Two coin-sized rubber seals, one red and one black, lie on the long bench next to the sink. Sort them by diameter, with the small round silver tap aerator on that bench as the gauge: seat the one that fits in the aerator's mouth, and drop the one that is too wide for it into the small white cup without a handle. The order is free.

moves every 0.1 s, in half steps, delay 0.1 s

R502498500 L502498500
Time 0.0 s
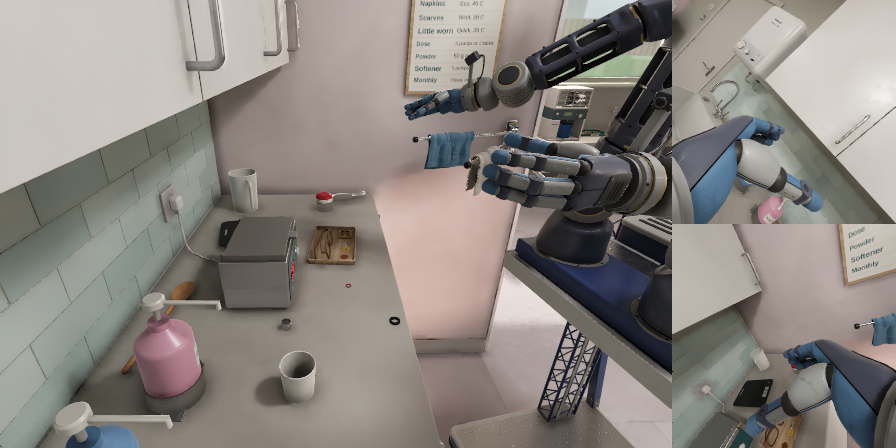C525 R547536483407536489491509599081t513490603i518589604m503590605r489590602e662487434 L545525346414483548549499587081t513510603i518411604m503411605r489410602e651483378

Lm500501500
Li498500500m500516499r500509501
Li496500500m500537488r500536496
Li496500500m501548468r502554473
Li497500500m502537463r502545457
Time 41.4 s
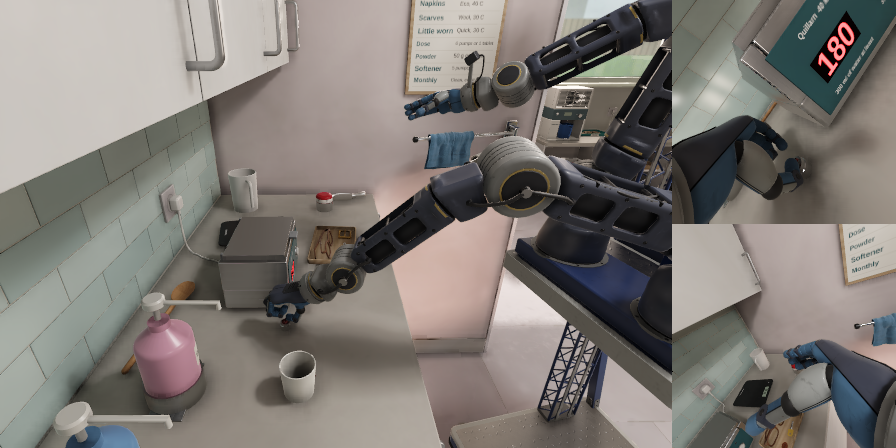C525 R547536483407536489491509599081t513490603i518589604m503590605r489590602e663487434 L471634411476597505595524479008t514475591i515446592m505464562r492466555e569545387

L502506500
hold
hold
L502498499
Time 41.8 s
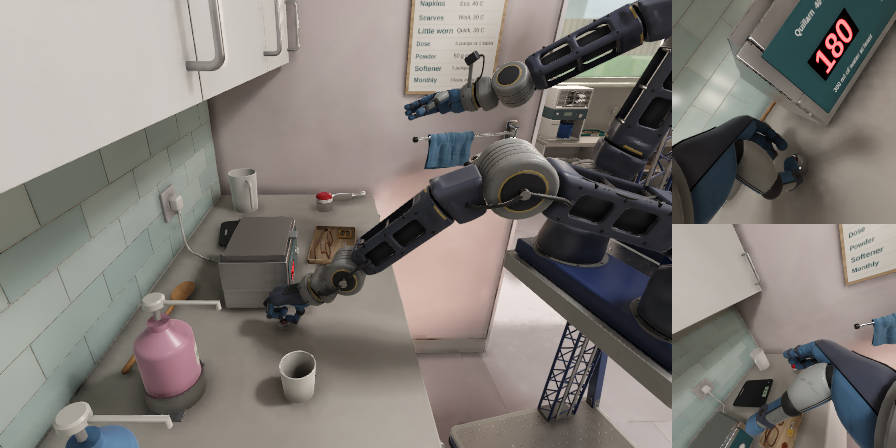C525 R547536483407536489491509599081t513490603i518589604m503590605r489590602e663487434 L471635411476597505595524479007t514474590i515446592m505464562r492466555e569546387

L502494499
L504492499
L504490499500502498500
L504494499497506487500
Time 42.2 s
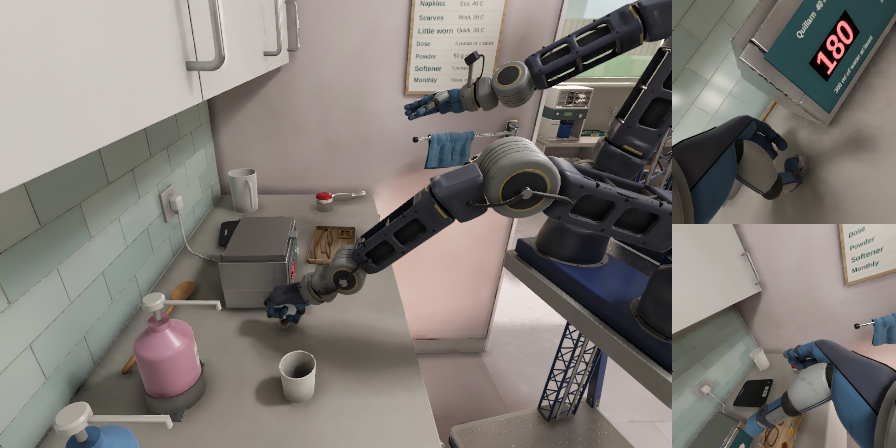C525 R547537483407536489491509599081t513490603i518589604m503590605r489590602e663487434 L471634411476597505595524479008t514475591i515446592m505464562r492466555e569545387

L505498497493508478500
L507498498492510473500
L507498498493510476500
L505498497495506485500
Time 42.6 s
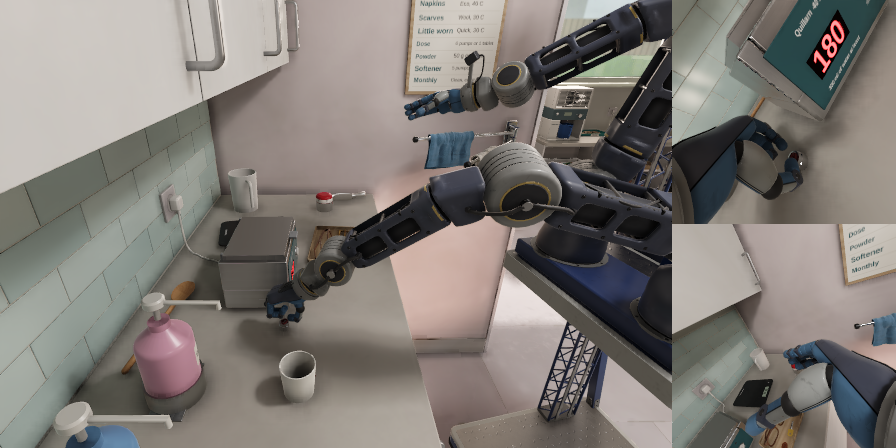C525 R547536483407536489491509599081t513490603i518589604m503590605r489590602e663487434 L473634410493600502596507472008t514475591i515446592m505464562r492466555e568547384

L502498499498504491500
L502496500
hold
hold
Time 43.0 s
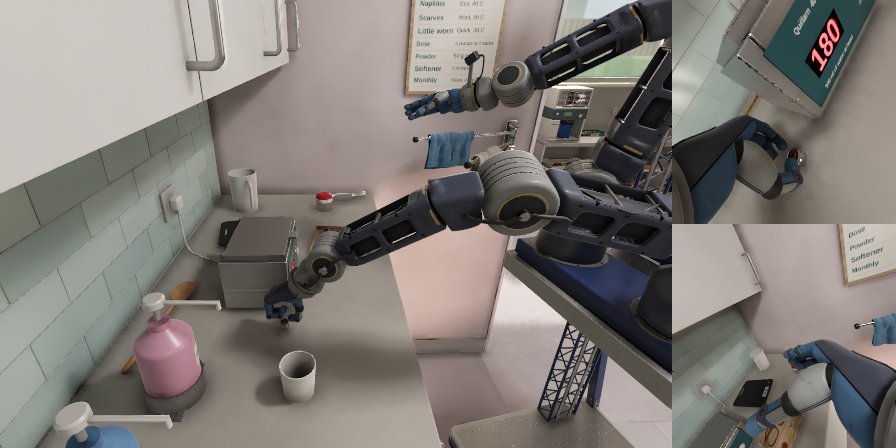C525 R547536483407536489491509599081t513490603i518589604m503590605r489590602e663487434 L473634410499600501595501469008t514475591i515446592m505464562r492466555e568550382

hold
L513500497502500509500
L522502495505500515500
L522500495506500516500
L517500498505500514500
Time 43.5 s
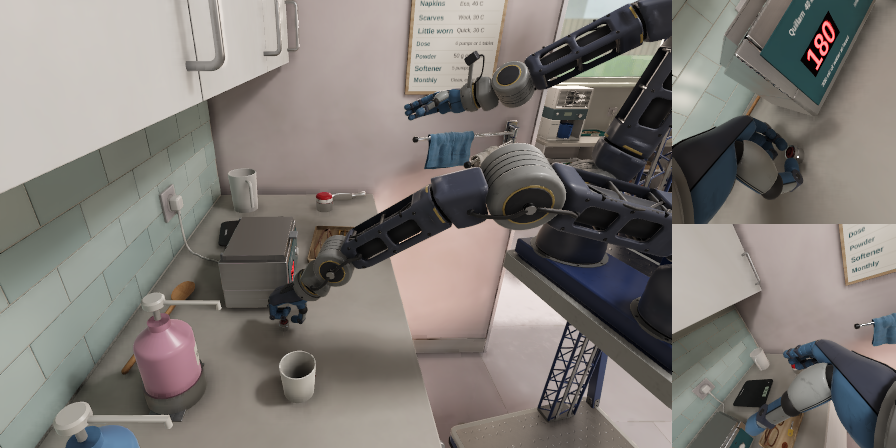C525 R547536483407536489491509599081t513490603i518589604m503590605r489590602e663487434 L475635409493600502595507469008t514475591i515446592m505464562r492466555e569546381

L511502498
L504504499
L502504500
L504504501
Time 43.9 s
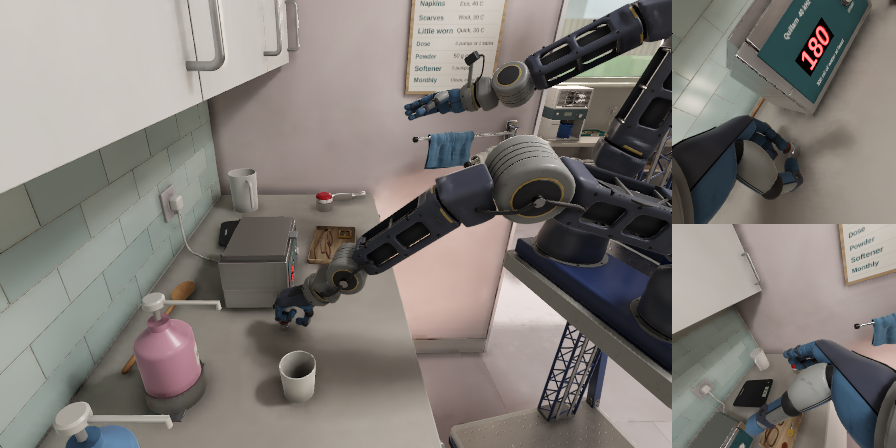C525 R547536483407536489491509599081t513490603i518589604m503590605r489590602e663487434 L477635409487599504594514470008t514475591i515446592m505464562r492466555e569544379

L504504501
L504506501
L504506501500500500500
hold
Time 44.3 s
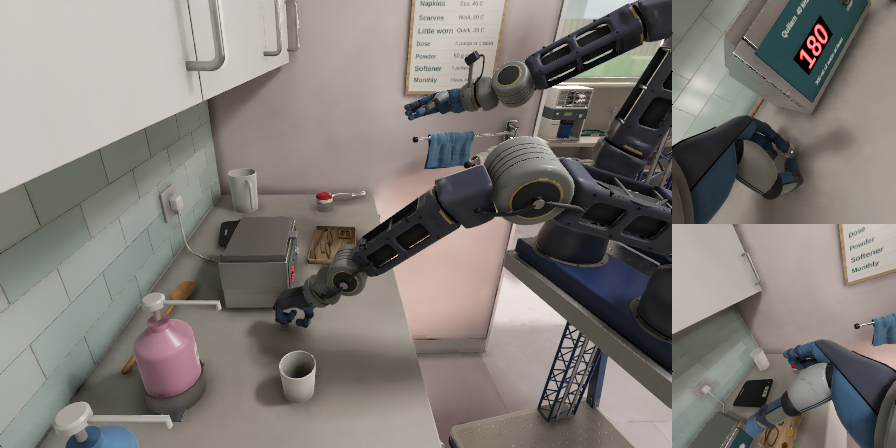C525 R547536483407536489491509599081t513490603i518589604m503590605r489590602e663487434 L477636409487599504594514470007t514475591i515447591m505464562r492466555e569544380

hold
hold
hold
L502498499
L502496499i499499501
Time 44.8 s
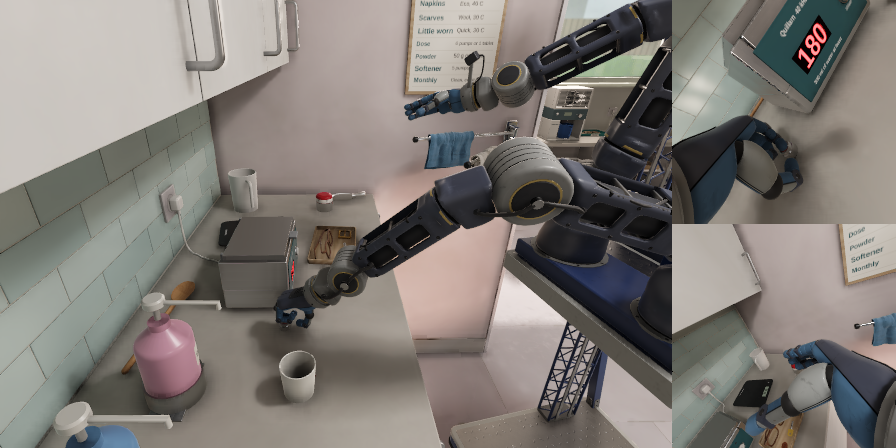C525 R547536483407536489491509599081t513490603i518589604m503590605r489590602e663487434 L477637409487599504594514470007t514475591i515447591m505464562r492466555e569544380

L502494500
L502490500
L500488502
L491490502498500493500
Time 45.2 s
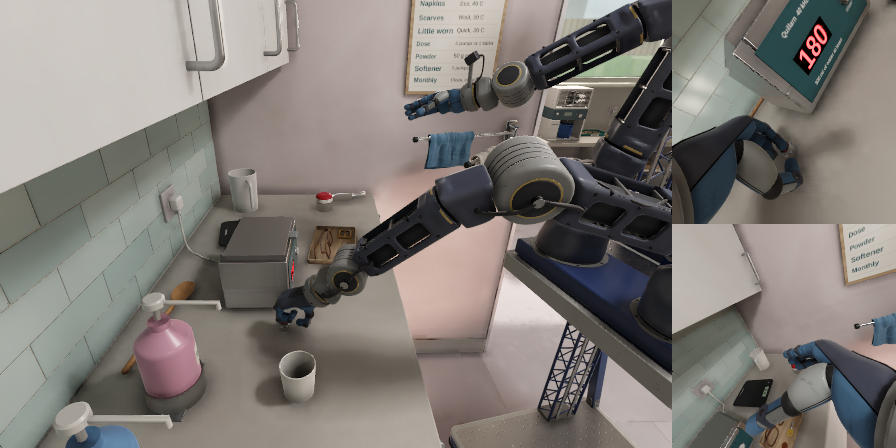C525 R547536483407536489491509599081t513490603i518589604m503590605r489590602e663487434 L477636409487599504594514470008t514475591i514446592m505464562r492466555e569544379

L483494504497500489500
L481496504495500486500
L483496502495500486500
L489494502498500491500
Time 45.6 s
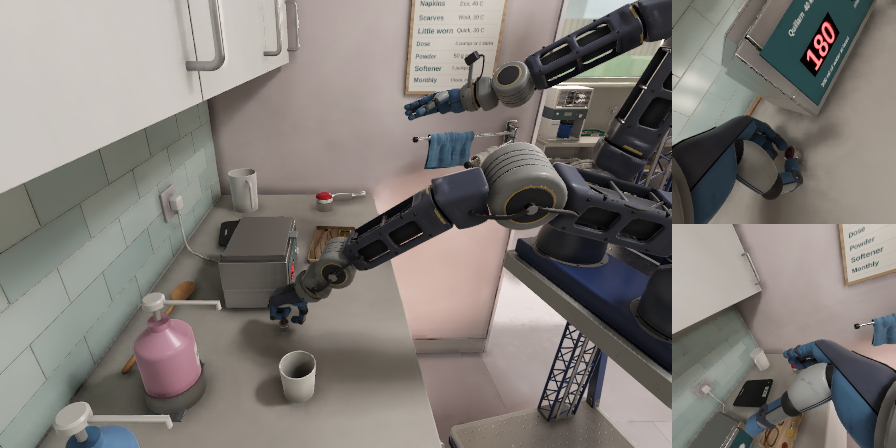C525 R547536483407536489491509599081t513490603i518589604m503590605r489590602e663487434 L474635410494600502595506469008t514475591i514446592m505464562r492466555e568547381

hold
L500498500
hold
hold
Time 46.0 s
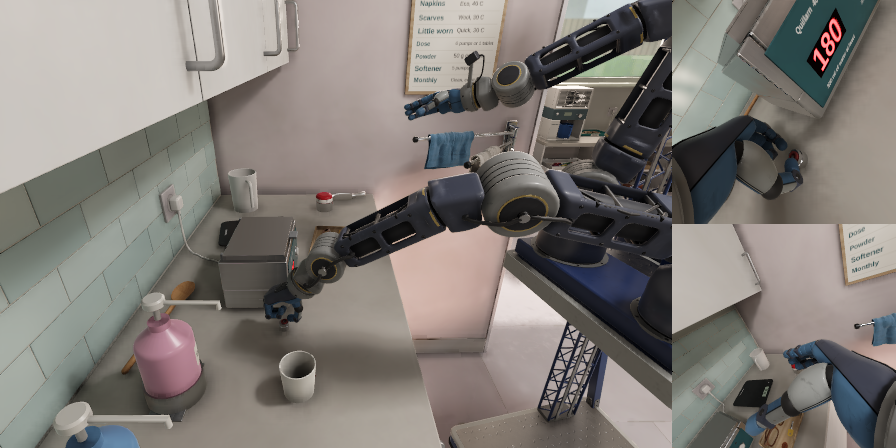C525 R547536483407536489491509599081t513490603i518589604m503590605r489590602e663487434 L472634410498600501595502469008t514475591i514446592m505464562r492466555e567550382

hold
L504502499
L505504497
L503504497
L502504499
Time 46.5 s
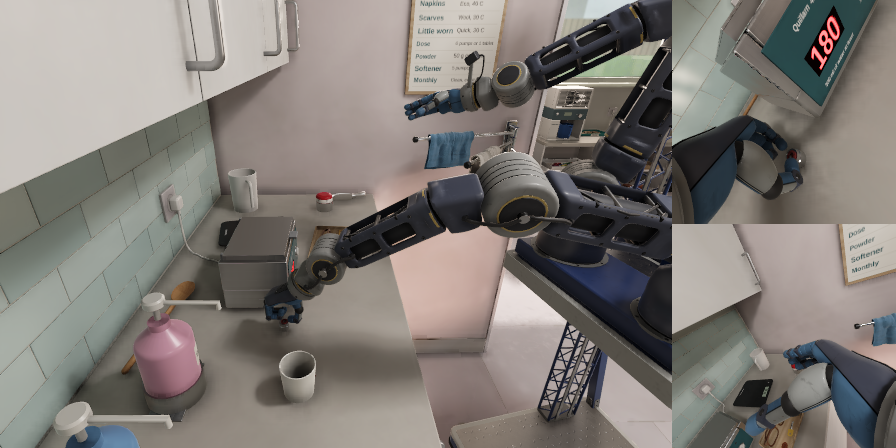C525 R547536483407536489491509599081t513490603i518589604m503590605r489590602e663487434 L473635410498600501595502469008t514475591i514446592m505464562r492466555e567551382

hold
L502500500
hold
hold
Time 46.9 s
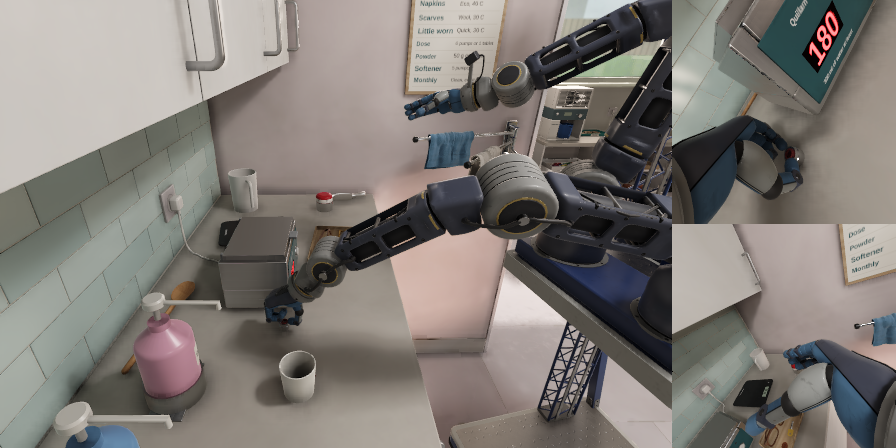C525 R547536483407536489491509599081t513490603i518589604m503590605r489590602e663487434 L473636409498600501595502469008t514475591i514446592m505464562r492466555e567551382

hold
Lt500495500i501506500
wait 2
Li501506500
Lt500502499i500503498
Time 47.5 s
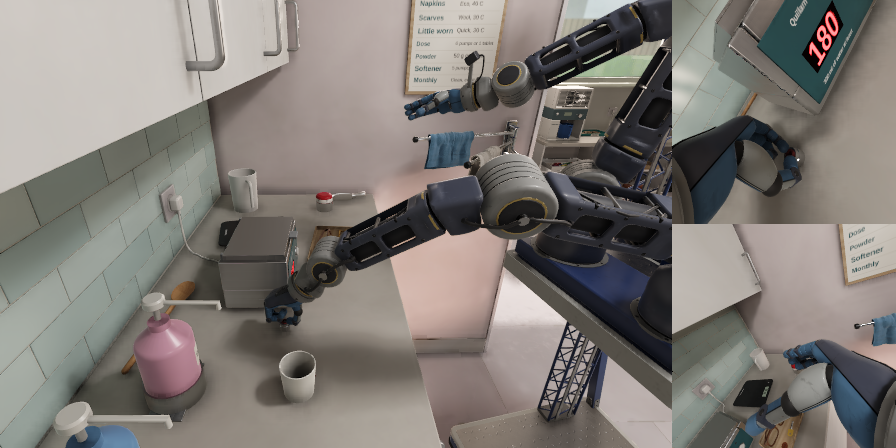C525 R547536483407536489491509599081t513490603i518589604m503590605r489590602e663487434 L473636409498600501595502469002t514472591i515450593m505464562r492466555e567551382

Lt501499498i501505497m500500498r500500498
Lt501498497m500500497
Lt501494497i501504498r500500497
Lm500500497
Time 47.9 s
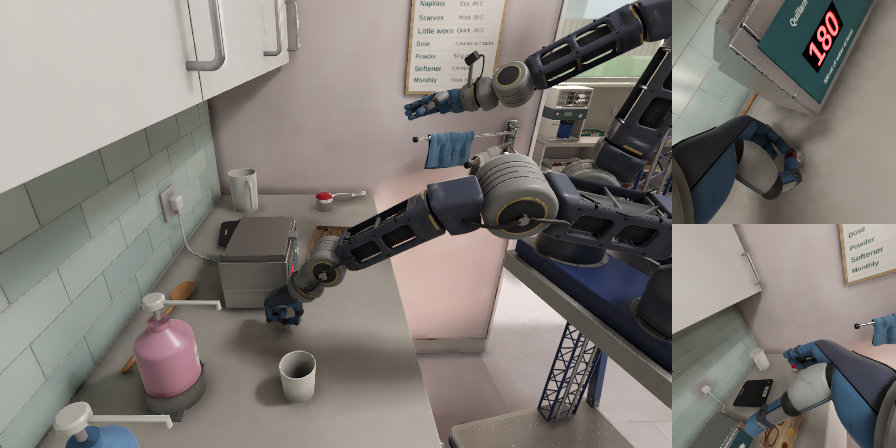C525 R547536483407536489491509599081t513490603i518589604m503590605r489590602e663487434 L473636409498600501595502469003t515474591i516452592m505464560r492466554e567551382

Lt500494498m500500497r500500498
Lt500495498r500500498
hold
Lm500500498r500500498
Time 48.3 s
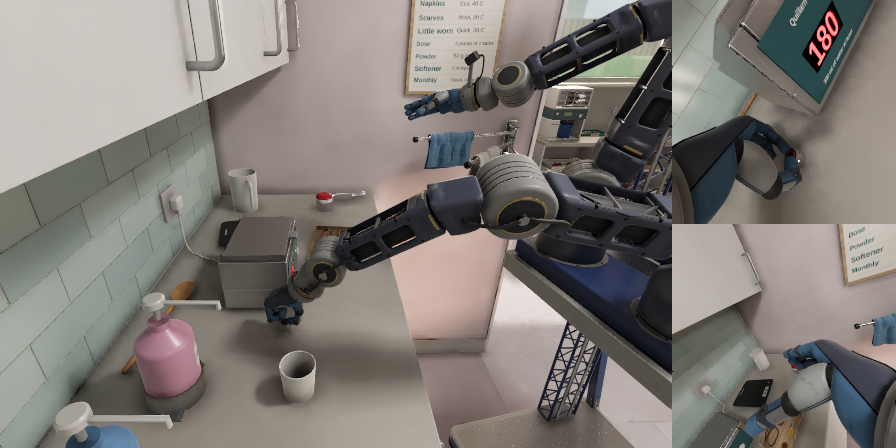C525 R547536483407536489491509599081t513490603i518589604m503590605r489590602e663487434 L473636409498600501595502469003t514473590i516452592m505464557r492466551e567551382

hold
L502494499
L502492499m500499499r500499499
L502494500498492501500
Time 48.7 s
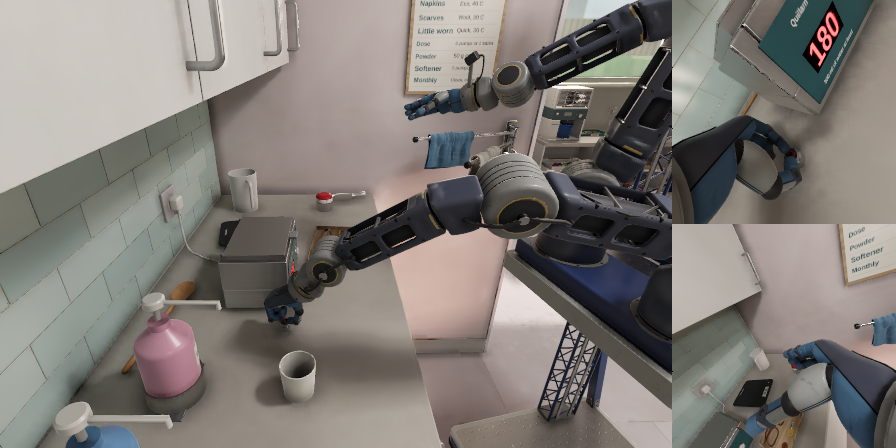C525 R547536483407536489491509599081t513490603i518589604m503590605r489590602e663487434 L473636409498600501595502469003t514473590i516452592m505464555r492466550e567551382

L504498501498482501500
L504498501497472503500
L502498499497466505500
L502496500495466505500
